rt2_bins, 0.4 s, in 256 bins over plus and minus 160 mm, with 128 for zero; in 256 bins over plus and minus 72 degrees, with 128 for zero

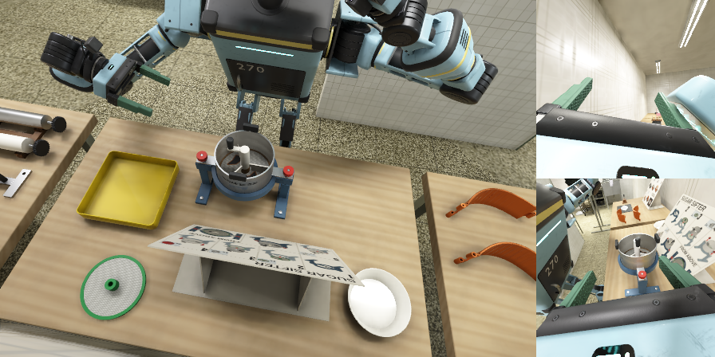R 417 -226 310, 1 93 -36, 100 2 8, 110. L 379 131 641, 28 -76 58, -85 -47 -21, 110. Base. Camera 897 104 803, -52 -4 -85, -17 98 6

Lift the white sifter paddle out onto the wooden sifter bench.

0 138 123 119 117 130 108 125 135 116 100 142 135 129 145 128 128 128
